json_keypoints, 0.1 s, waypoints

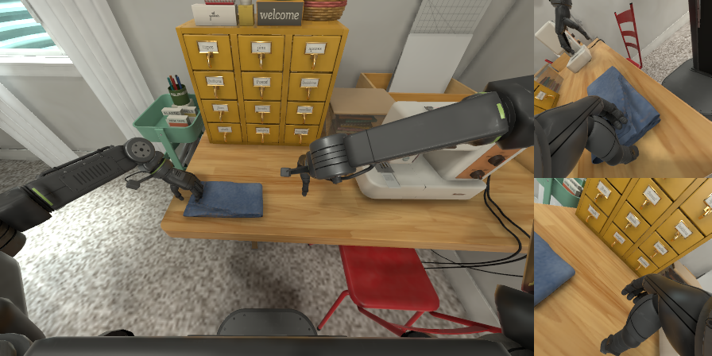R 461 -99 880, 0 0 -100, 100 0 0, 72, tips 12 -3 104, 18 82 105, 3 81 105, -11 82 103, -24 82 89. L 472 263 775, -6 6 -100, 1 100 6, 36, tips 13 -15 104, 18 -65 105, 4 -64 106, -11 -65 102, -23 -66 91. Base. Camera 130 1 1267, 66 0 -75, 0 -100 0
{"right": {"points": [461.1, -99.7, 1000.0, 415.3, -99.0, 880.0, 506.8, -99.4, 880.0], "thumb": [12.0, -2.7, 104.0], "index": [17.7, 81.7, 105.5], "middle": [3.1, 81.2, 105.2], "ring": [-10.7, 81.6, 102.6], "little": [-23.6, 82.0, 88.9]}, "left": {"points": [479.5, 255.3, 894.7, 472.4, 290.8, 776.8, 471.9, 234.5, 773.4], "thumb": [12.7, -15.4, 104.3], "index": [17.6, -64.9, 105.2], "middle": [3.5, -63.9, 105.8], "ring": [-10.7, -64.9, 102.4], "little": [-22.8, -65.6, 91.5]}, "base": [0.0, 0.0, 0.000]}

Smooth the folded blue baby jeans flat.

{"right": {"points": [461.9, -98.7, 999.8, 415.8, -98.9, 880.1, 506.5, -98.6, 879.5], "thumb": [12.1, -2.6, 104.1], "index": [17.6, 81.2, 105.4], "middle": [3.2, 81.4, 105.2], "ring": [-10.7, 81.8, 102.6], "little": [-23.5, 82.2, 88.9]}, "left": {"points": [481.3, 252.9, 912.6, 473.6, 290.8, 795.1, 473.2, 231.4, 791.1], "thumb": [12.8, -15.3, 104.2], "index": [17.6, -65.3, 105.2], "middle": [3.6, -70.4, 106.5], "ring": [-10.0, -64.0, 102.3]}, "base": [-0.1, -0.1, 0.000]}
